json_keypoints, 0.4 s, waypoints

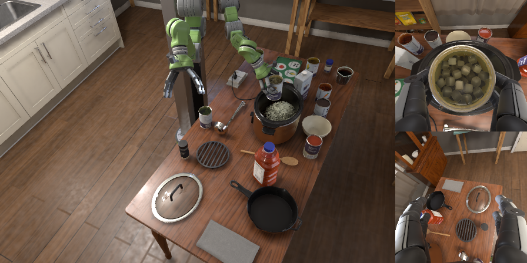R 284 -625 501, 38 -61 -70, -92 -31 -24, 126, tips 18 -74 147, 18 74 147, -18 74 147, -18 -74 147. L 531 -176 262, 64 2 -77, 1 -100 -1, 57, tips 19 37 146, 18 -36 147, -18 -40 147, -18 41 147. Base. Camera 832 -1352 1296, -38 54 -75, 87 49 -8
{"right": {"points": [238.6, -552.3, 585.1, 351.7, -602.5, 518.5, 217.0, -647.5, 484.1], "thumb": [18.4, -73.9, 146.7], "index": [18.4, 73.7, 146.7], "middle": [-18.4, 73.7, 146.7], "ring": [-18.4, -73.7, 146.7]}, "left": {"points": [454.3, -178.5, 354.6, 531.1, -214.8, 261.6, 530.4, -138.1, 262.7], "thumb": [18.7, 37.2, 146.2], "index": [18.4, -35.6, 146.6], "middle": [-18.4, -39.8, 146.6], "ring": [-18.4, 40.9, 146.7]}, "base": [0.0, 0.0, 0.000]}

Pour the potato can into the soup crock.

{"right": {"points": [237.6, -551.0, 585.8, 350.8, -601.4, 519.5, 216.2, -646.1, 484.6], "thumb": [18.4, -73.8, 146.7], "index": [18.4, 73.6, 146.7], "middle": [-18.4, 73.6, 146.7], "ring": [-18.4, -73.6, 146.7]}, "left": {"points": [456.7, -177.5, 348.3, 533.5, -208.6, 256.1, 533.4, -145.9, 256.2], "thumb": [18.5, 20.7, 142.7], "index": [18.4, -8.6, 139.7], "middle": [-18.4, -12.9, 140.6], "ring": [-18.4, 14.8, 141.7]}}
